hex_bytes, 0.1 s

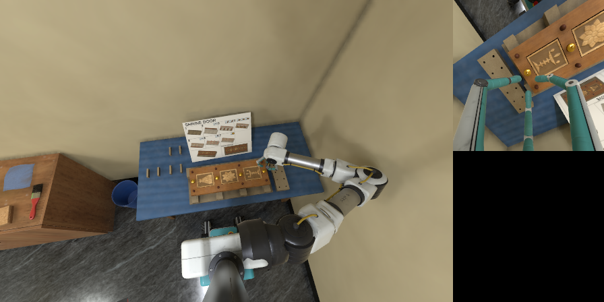R 231 1076 419, 0 100 0, -62 0 79, 35, tips 0 -25 199, 20 12 199, -20 11 199. Base. Camera 1233, 0 90 43, 100 1 0

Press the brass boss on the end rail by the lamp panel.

8058017FF800800800A9680080080080D8128027F780F800800800800
